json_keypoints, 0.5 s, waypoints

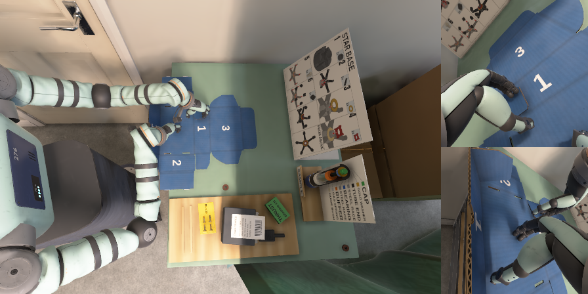R 453 85 18, -9 -5 -99, 88 47 -10, 70, tips 13 -3 105, 18 80 105, 4 80 105. L 584 133 29, -17 3 -98, -98 13 17, 49, tips 13 -8 104, 17 -69 106, 4 -70 106. Base. Camera 493 -245 930, 15 24 -96, 94 -33 7
{"right": {"points": [463.2, 91.1, 137.7, 413.2, 64.0, 22.8, 492.4, 106.4, 13.8], "thumb": [12.9, -2.5, 104.7], "index": [18.2, 80.4, 105.2], "middle": [3.5, 80.2, 104.6]}, "left": {"points": [604.4, 129.2, 147.5, 550.2, 137.4, 35.3, 617.6, 128.1, 23.3], "thumb": [12.6, -7.7, 104.4], "index": [17.2, -68.6, 106.0], "middle": [3.9, -70.0, 105.8]}, "base": [0.0, 0.0, 0.000]}

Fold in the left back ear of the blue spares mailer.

{"right": {"points": [466.2, 92.0, 126.7, 411.8, 62.8, 14.2, 490.6, 105.3, 1.5], "thumb": [12.7, -2.4, 104.7], "index": [17.1, 80.4, 106.2], "middle": [4.3, 80.4, 107.2]}, "left": {"points": [604.8, 128.7, 140.3, 549.5, 136.3, 28.5, 617.9, 126.4, 16.0], "thumb": [13.2, -7.6, 104.0], "index": [19.0, -70.9, 105.2], "middle": [3.8, -70.2, 105.8]}, "base": [0.1, -0.1, 0.000]}
